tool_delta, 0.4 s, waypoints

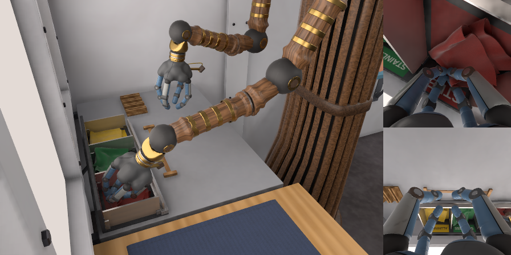R -93 624 1155, -16 98 -6, -40 -12 -91, 41, tips 0 -30 179, 30 0 179, 0 30 179, -30 0 179. L -271 748 770, -64 77 0, 77 63 -4, 6, tips 0 13 179, 13 0 181, 1 -13 179, -13 -2 180. Base. Camera 794, -1 54 84, 100 2 0

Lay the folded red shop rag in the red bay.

R500500500500500500499t500499500i500500500m499500500r500500500 L499484476499500502514t500509499i506500498m499492499r492503498 B500500500
